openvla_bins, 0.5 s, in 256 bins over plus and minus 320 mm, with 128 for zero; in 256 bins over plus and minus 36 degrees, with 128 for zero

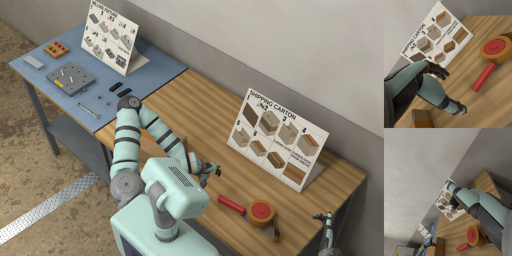R 391 302 1493, -68 -66 32, 65 -34 68, 0, tips 54 81 67, 19 68 88, 4 70 93. L 74 204 1778, 5 69 73, -73 52 -45, 70, tips 12 2 105, 18 -81 105, 3 -81 105. Base. Camera 1643, -5 -68 -73

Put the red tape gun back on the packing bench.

done
